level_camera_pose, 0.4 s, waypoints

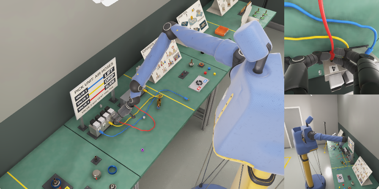R -179 1656 1376, -49 87 5, -57 -28 -77, 6, tips 0 -14 159, 15 14 160, -15 15 163. Camera 1699, 0 71 70, 100 0 0
R455914594451587505443472423006t500500500i500500500m500500500

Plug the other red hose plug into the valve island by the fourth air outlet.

R454913595451587505443472423000t500519487i500486491m500479487
